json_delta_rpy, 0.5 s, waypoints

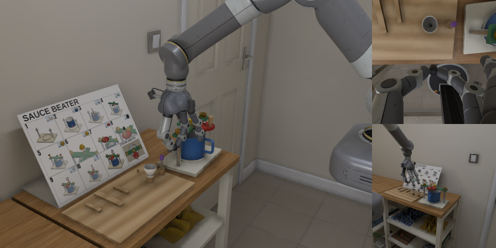R 602 229 177, 1 0 -100, -1 -100 0, 13, tips 0 -21 175, 30 96 176, 0 15 177, -30 94 177. Camera -42 1059 669, 54 -75 -38, -80 -60 3

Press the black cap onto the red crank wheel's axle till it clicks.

{"arm": {"position": {"x": 18.2, "y": -114.8, "z": 45.0}, "rotation": {"roll": -0.3, "pitch": 0.4, "yaw": -0.5}, "grip": 0.00, "thumb": {"thumb_x": 0.0, "thumb_y": 7.1, "thumb_z": -2.5}, "index": {"index_x": 0.0, "index_y": -2.1, "index_z": 0.7}, "middle": {"middle_x": 0.0, "middle_y": -9.3, "middle_z": -3.5}, "ring": {"ring_x": 0.0, "ring_y": 0.1, "ring_z": -0.1}}}
